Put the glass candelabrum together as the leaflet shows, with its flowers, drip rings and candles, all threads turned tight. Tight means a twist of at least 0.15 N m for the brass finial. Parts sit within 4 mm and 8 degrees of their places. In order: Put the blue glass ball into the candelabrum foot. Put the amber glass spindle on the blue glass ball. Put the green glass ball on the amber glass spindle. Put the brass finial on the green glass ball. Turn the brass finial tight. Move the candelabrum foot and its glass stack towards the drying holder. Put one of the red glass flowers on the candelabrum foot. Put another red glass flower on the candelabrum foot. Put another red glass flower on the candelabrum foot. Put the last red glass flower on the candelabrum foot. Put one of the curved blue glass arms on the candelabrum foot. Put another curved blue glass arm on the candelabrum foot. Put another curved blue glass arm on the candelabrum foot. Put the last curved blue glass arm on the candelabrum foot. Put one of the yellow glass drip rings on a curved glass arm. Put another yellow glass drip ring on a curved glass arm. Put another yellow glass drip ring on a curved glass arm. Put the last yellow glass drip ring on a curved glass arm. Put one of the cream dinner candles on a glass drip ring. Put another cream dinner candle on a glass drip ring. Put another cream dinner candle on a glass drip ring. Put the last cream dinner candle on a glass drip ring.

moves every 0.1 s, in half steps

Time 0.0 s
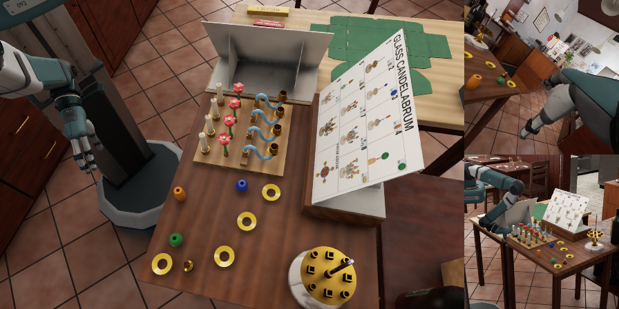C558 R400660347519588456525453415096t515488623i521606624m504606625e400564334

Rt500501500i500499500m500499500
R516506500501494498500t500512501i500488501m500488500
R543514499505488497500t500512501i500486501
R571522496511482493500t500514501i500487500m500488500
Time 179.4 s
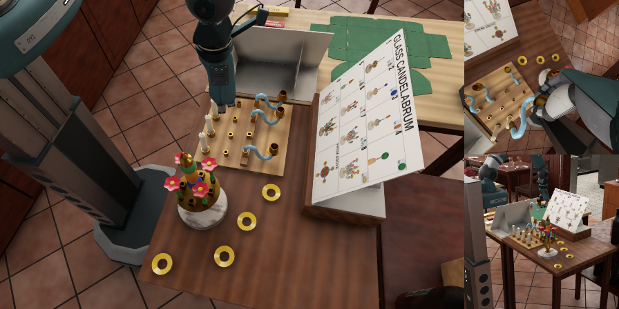C558 R489618363499580561496561421018t515531624i524561625m506566626e440484363

R429472467499562504500
R429476467497562503500
R430482468497562503500
R430488468499562504500
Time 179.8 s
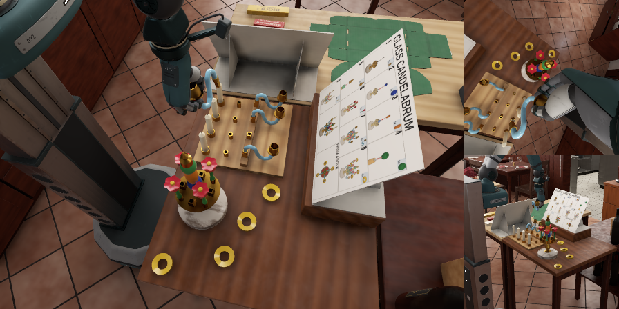C558 R475613355525580554459559431018t515531624i524561625m506566626e429476361

R430492465499564504500
R431498467497564503500
R433506468497562503500
R433514468497562503500i500499500
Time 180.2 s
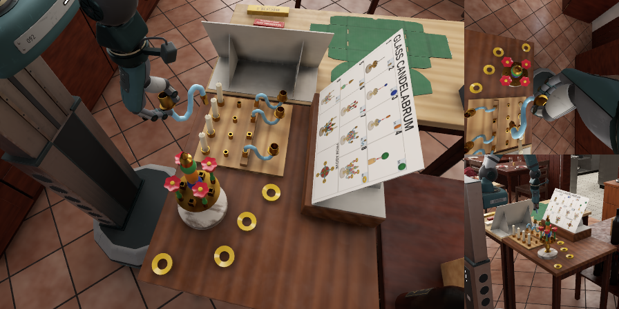C558 R460612347545582536431558456018t515531624i524561625m506566626e422472358

R435520469497562503500
R436532471499562504500
R440544472499562504500
R446558474497562503500
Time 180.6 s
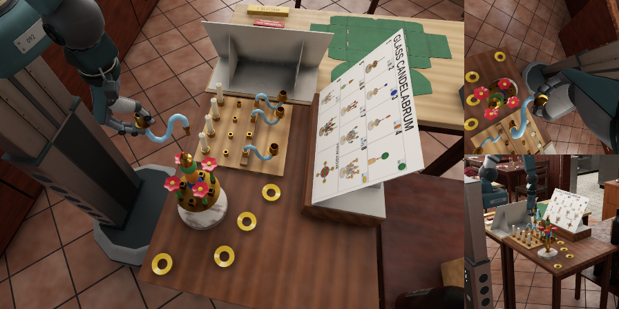C558 R447619339555583511417555492018t515531624i524561625m506566626e422474351

R453574479497560503500
R465590489497552503500
R478598498497544503500
R493594505497530503500
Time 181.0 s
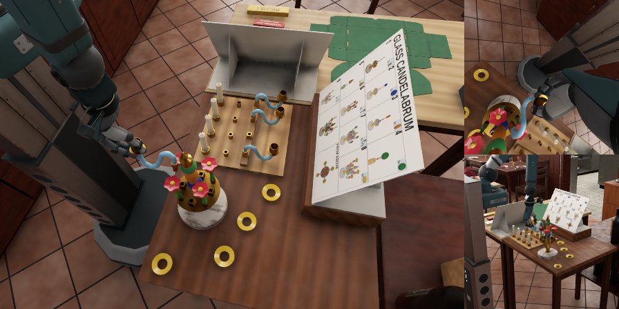C558 R439638335553584488419554524018t515531624i524561625m506566626e435490338

R502580510499516502500
R504556511499504502500
R504534508500498500500
R503516503
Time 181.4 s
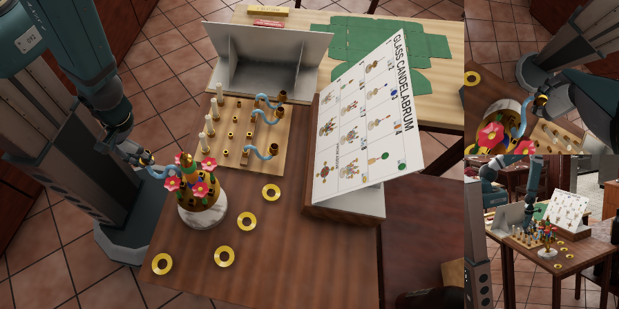C558 R439651337551585484420553529018t515531624i524561625m506566626e445504336

hold
hold
hold
hold
R499504502
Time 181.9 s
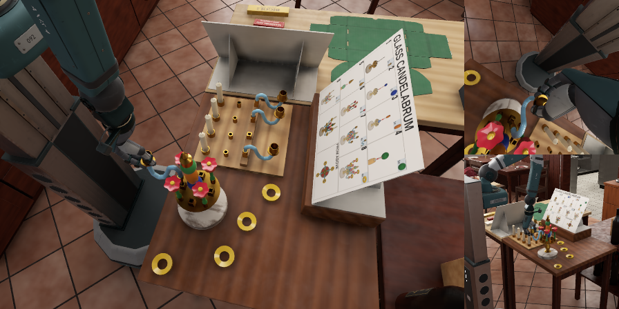C558 R440652337551585484420553529018t515531624i524561625m506566626e445504335

R499508502498498499500t498506499
R499510502
R499510502
R500510500
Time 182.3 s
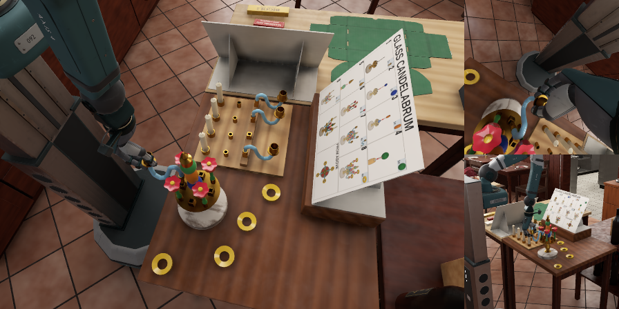C558 R439654337552584484421554528018t514530624i524561625m506566626e446507335

R500510500
R500506500500500500500
Rt500507498m500492496
hold
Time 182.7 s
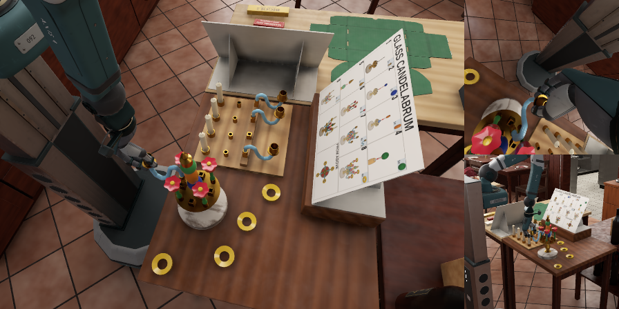C558 R439655337552584484421554528017t514531624i524560625m506566626e447508335

hold
hold
R500496500
R500490500
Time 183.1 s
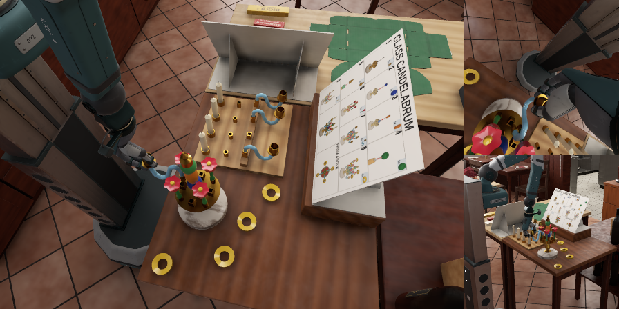C558 R439655337552584484421554528017t514531624i524560625m506566625e447508335

R500488500
R500488500
R500492500
hold
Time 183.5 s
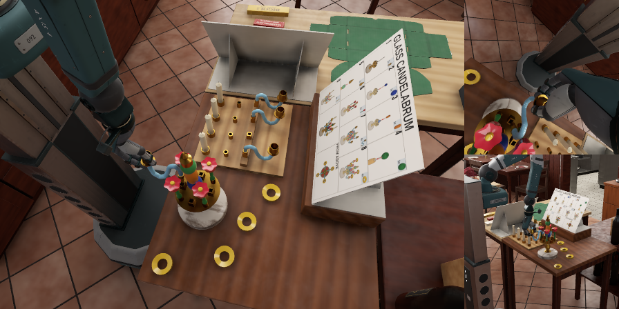C558 R439653337552584484421554528017t514531624i524560625m506566625e446505335

hold
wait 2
R500500497502502501500
R501502496500506503500
R501506496
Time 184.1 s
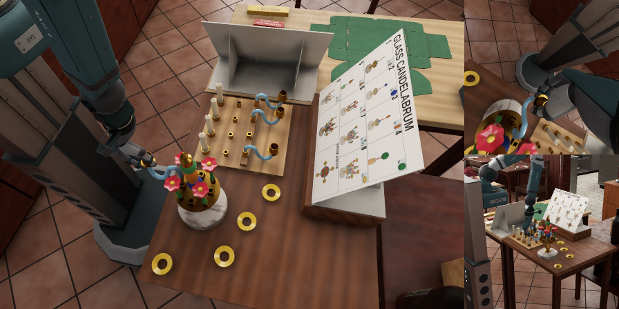C558 R439653336550585483421553530017t514531624i524560625m506566625e446505335

R500508500
R500510500500500500500
R500510500
hold
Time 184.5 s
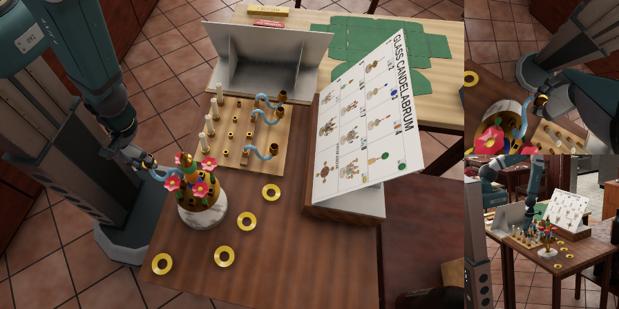C558 R440655336550585483421553530017t514531624i524560625m506566625e446508334

hold
hold
Rt501506499
hold
hold
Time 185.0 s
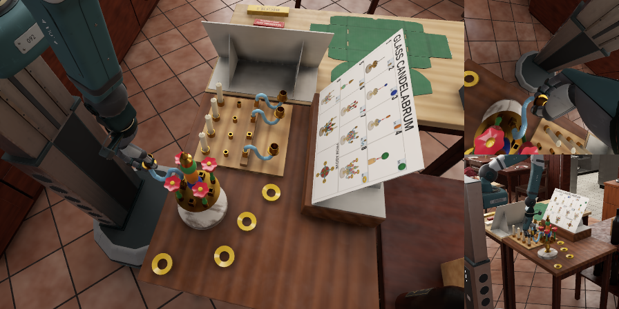C558 R440655336550585483421553530018t515530624i524560625m506566625e447508334

Rt500505499i500501500m501494498
Rt500503499m501495498
Rt500502499i500502500
Rm500496499
R498500496502502501500t500501500
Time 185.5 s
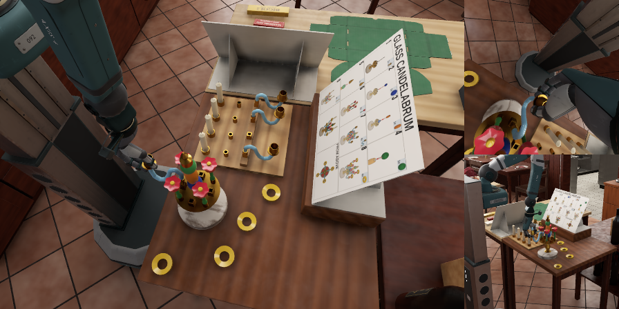C558 R439655336550585483421553530019t516530624i524562625m507566625e446508334

R495500493i500499500
R496500492500504500500i500499500m500497499
R496500492
R497502495500504500500
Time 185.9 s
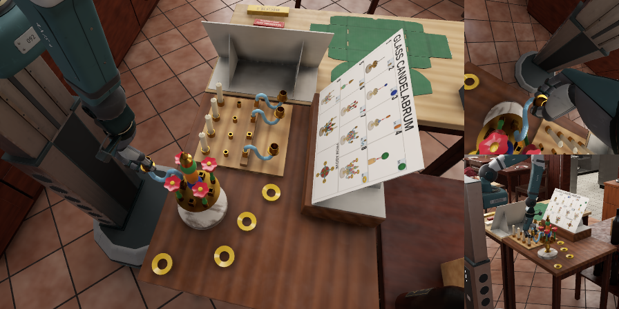C558 R438655335549585482421552532020t516529624i524562625m507566625e445508332

R498506496t500501500
R500510500
R500512500
R503512500i500501500
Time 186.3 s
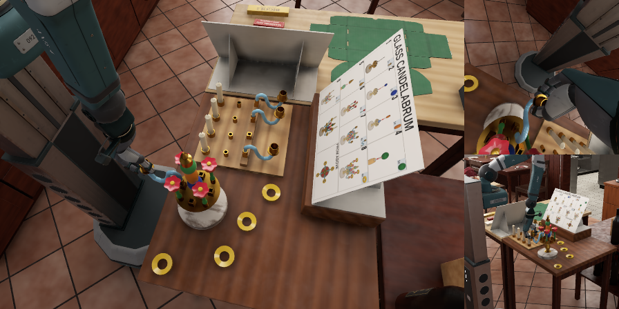C558 R438657334549585482422552533020t516529624i524562625m507566625e446510331

R503512500
R503512500
R503512500m500497499
hold
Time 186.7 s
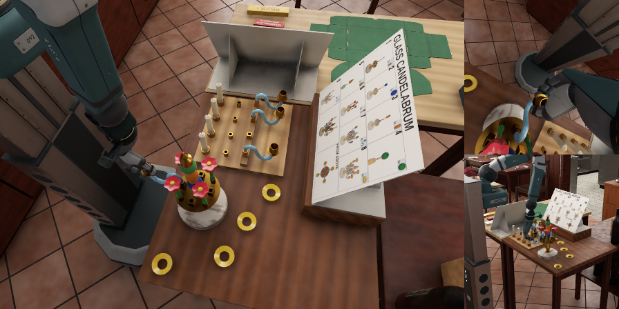C558 R438660334549585482421552533021t516529624i524563625m507567625e447512331

hold
R500500500
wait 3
Rm500499500
R503500500t500501500m500500501
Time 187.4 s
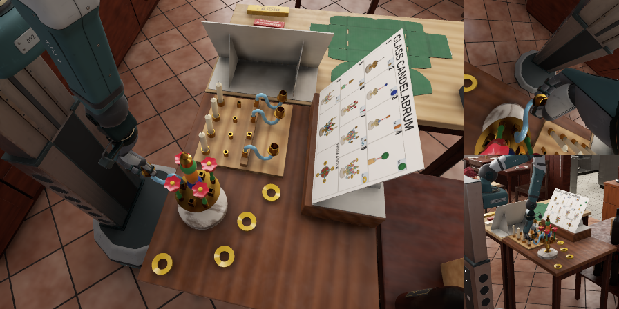C558 R438660334549585482421552533021t516529624i524563625m507567626e447513331

Rt500498500i500502500m500502500
Rt500495500i500505500m500504499
R500500500t500489500i500511500m500510499
Rt499486500i500515500m500515499
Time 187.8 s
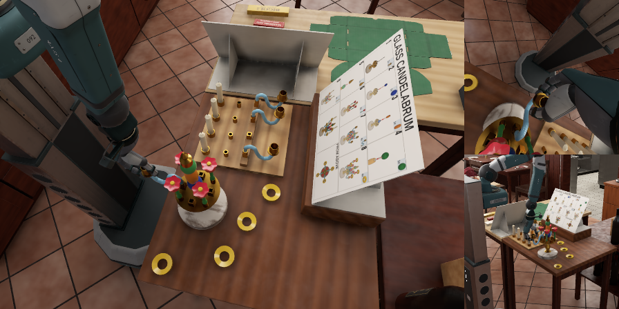C558 R438660334549585482422552533032t516524625i524568625m507572625e447513331

Rt499490500m500510500
Rm500503500
hold
R500498500
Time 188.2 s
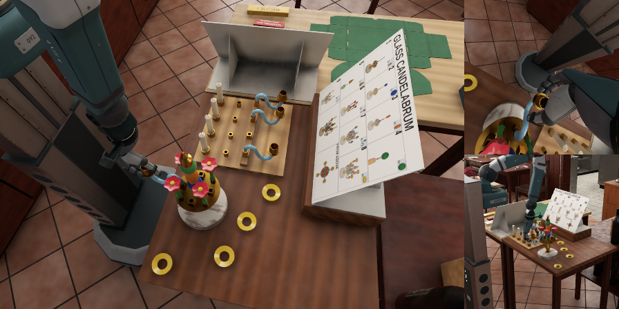C558 R438660334549585482422552533052t515514625i524580625m507581625e447513331

R493484502m500499500
R489466504
R493446502
R501430498
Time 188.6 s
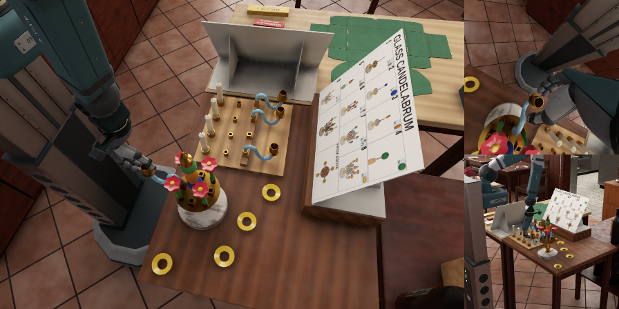C558 R437651335549585482422553533052t515513625i524580625m507581625e444505332

R508418494500502500500
R512410492
R512406492500500500500
R512406492
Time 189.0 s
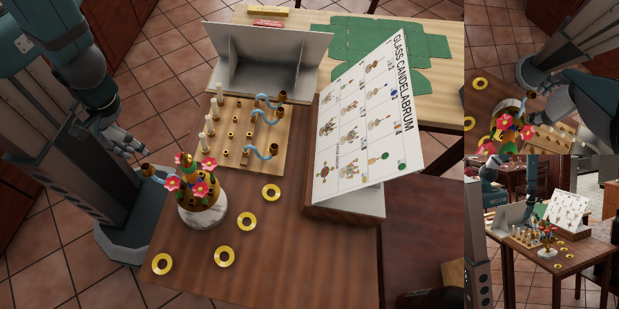C558 R439631333549585481422553533052t515513625i524580625m507580625e432486340

R513410490
R513416490
R511434493
R507454495
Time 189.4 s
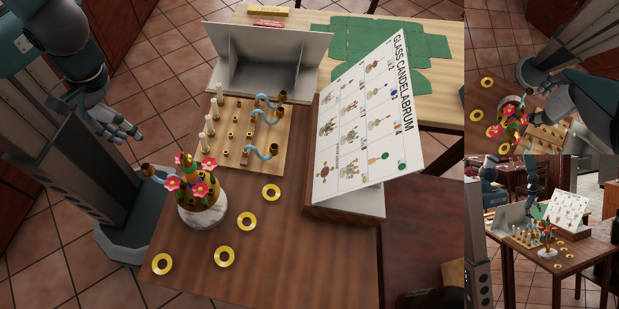C558 R441615332549585481422553533052t515513625i524580625m507580625e418472350

R504476495
hold
hold
hold
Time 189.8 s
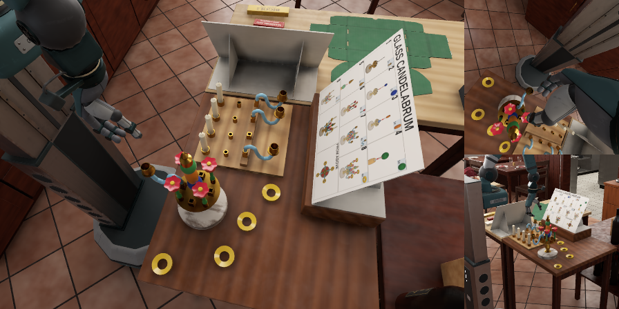C558 R442613331549585481422553533052t515513625i524580625m507580625e415470352

B501500500
B509500500
B523500500
B538500500
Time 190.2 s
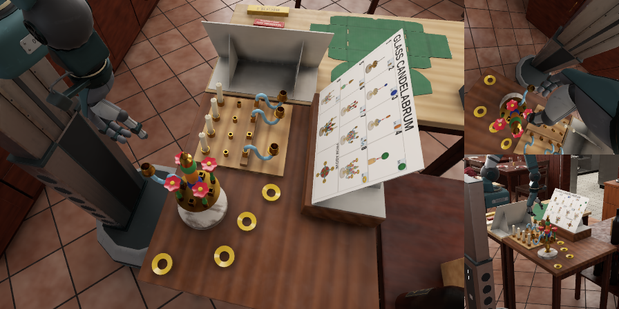C558 R447613330550585481422553533052t515513625i524580625m507580625e420470351

B549500500
B555500500
B555500500
B549500500
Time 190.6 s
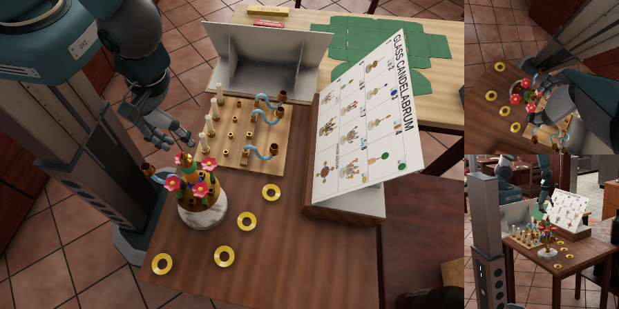C558 R471613325549585481422553533052t515513625i524580625m507580625e442470346

B539500500
B525500500
hold
hold
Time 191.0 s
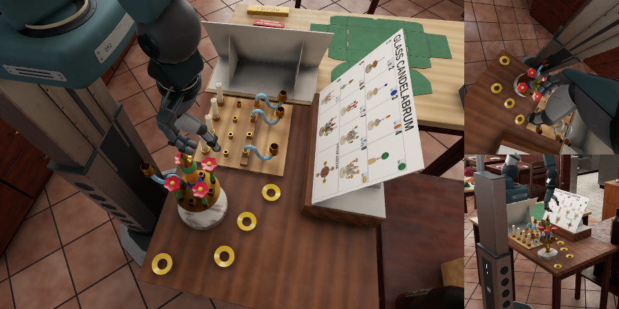C558 R480614323549585482422552534052t515513625i524580625m507580625e453470343

hold
hold
hold
R518510510501482498500t500499500i500501501m500501500
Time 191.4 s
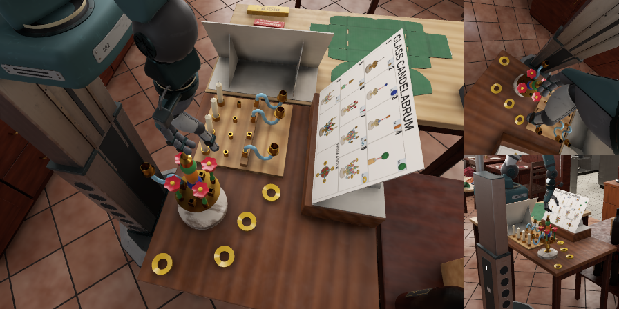C558 R480614323550585482421553532052t515513625i524580625m507580625e453470343

R529520521501460498500
R540530527503444497500i500501500
R544538529503436497500
R544538526504432495500
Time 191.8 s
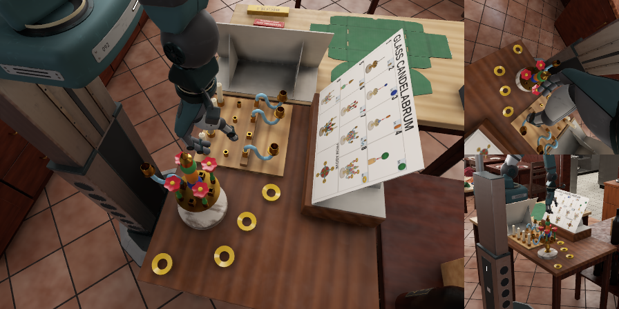C558 R489621330554584507416554498053t515513625i524581625m507581625e461475343

R538536523504430495500
R536534522504430495500
R536532522504430495500
R537530521502430494500
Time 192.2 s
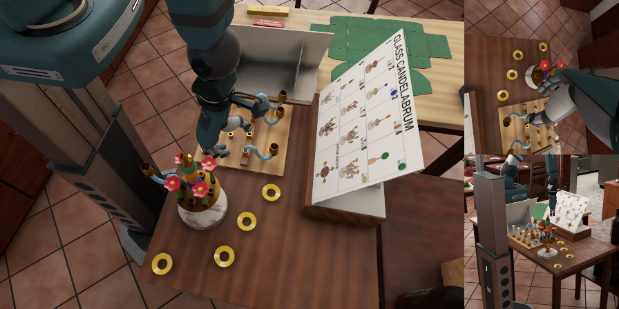C558 R497628336545582536430557458053t515513625i524581625m507581625e471482342

R536530522504430495500
R536532522503430497500
R536530522503432497500
R535530521503432497500
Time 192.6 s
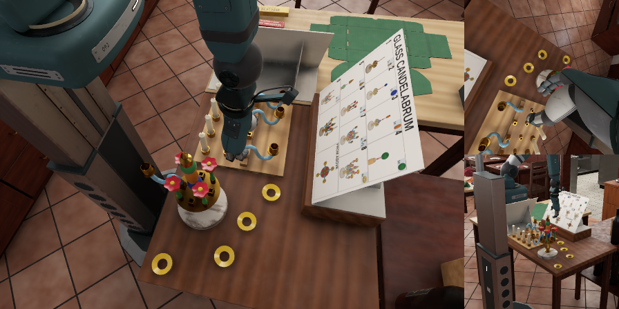C558 R504635342522580556461560430053t515513625i524581625m507581625e478489343

R533530522501430496500
R534530525501430496500
R534530525501432496500
R534530525503432497500
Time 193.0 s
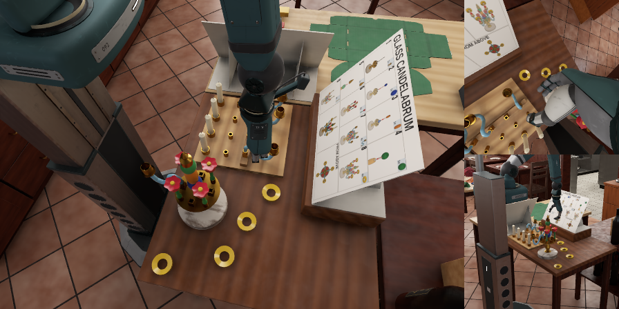C558 R510641348493579561503561421053t515513625i524581625m507581625e485496345

R534532525501430498500
R532534527503430497500
R533534530501430496500
R533536530501432496500
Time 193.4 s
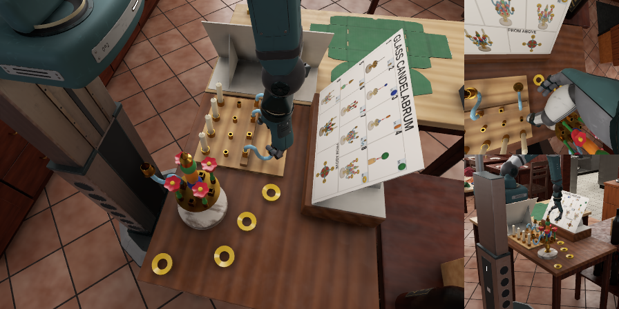C558 R516649354464579550543562434053t515513625i524581625m507581625e492504350

R530540530500432497500
R527546533500432497500
R526552532500432497500
R518554528500438497500
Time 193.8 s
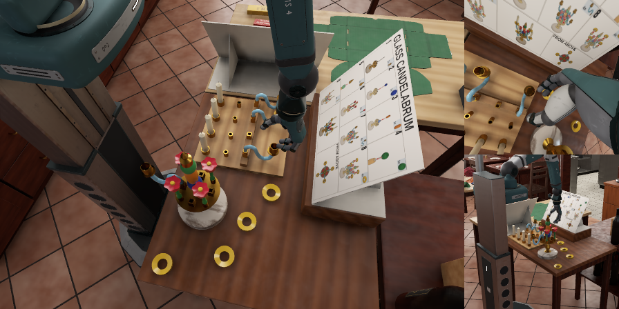C558 R521659360445579527571561464053t515513625i524581625m507581625e498515356

R512554523500448497500
R506544515500462497500
R502530507501478498500
R502516501500490500500
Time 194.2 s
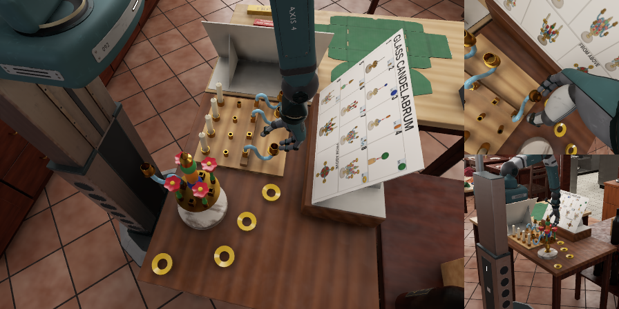C558 R522668362441579513578561483054t515513625i524581625m507581625e501524359

hold
hold
hold
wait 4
R506520499
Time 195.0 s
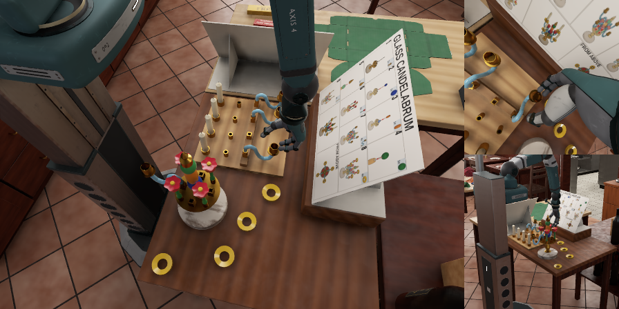C558 R522668362441579513578561483054t515513625i524581625m507581625e501525359

R510540498500502497500
R507546498
R500542500500500500500
R493534502
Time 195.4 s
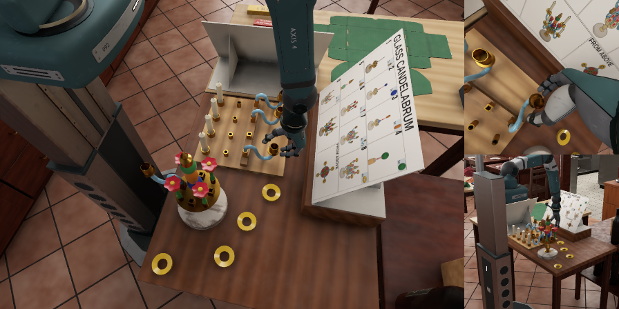C558 R524677362441580513578560483054t515513625i524581625m507581625e503534359

R490526502
R494514501
hold
hold
Rt500505500i500495500m500495500
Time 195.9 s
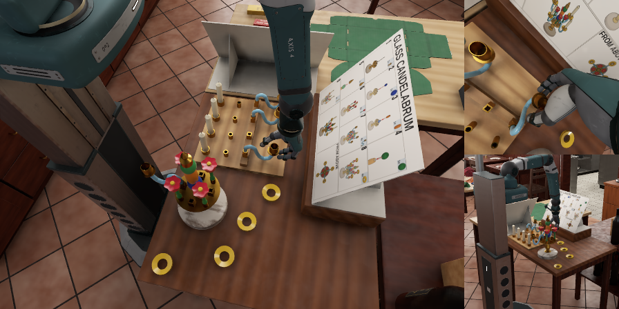C558 R522680362441580513578560483054t515513625i524581625m507581625e503537359

hold
Rt500505500i500495500m500495500
Rt500504500i500495500m500495500
Rt500504500i500495500m500495500
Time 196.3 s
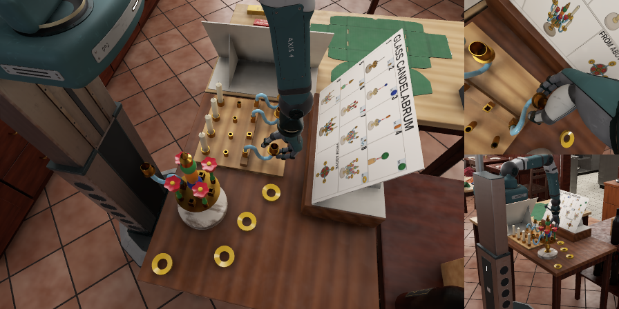C558 R522680362441580513578560483042t515518625i524575625m507575625e503537359

Rt500504500i500495500m500495500
Rt500504500i500495500m500495500
Rt500505500i500495500m500495500
Rt500505500i500495500m500495500
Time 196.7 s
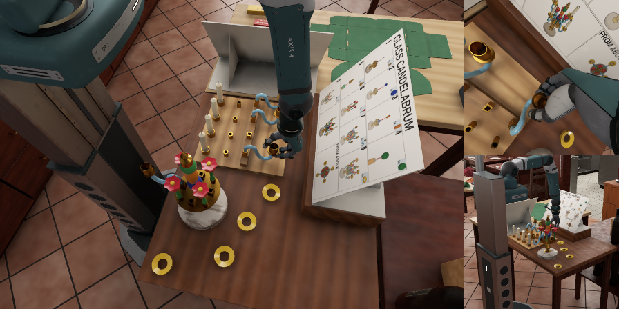C558 R522680362441580513578560483031t515523625i524569625m507569625e503537359

Rt500505500i500495500m499500500
Rt500505500i500495500m500501500
Rt500502500i500499500m500498500
Rt500505498i499498499m500496499
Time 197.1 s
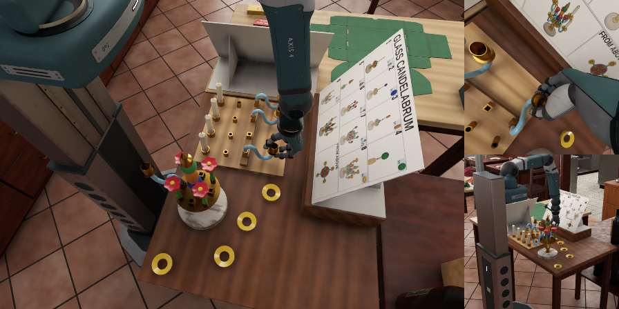C558 R522680362441580513578560483025t515527625i524566626m506568625e503537359

Rt500504499
Rt500505499i499497499
Rt500505499m500496499
R500498500t500506499i499496499
R500488500
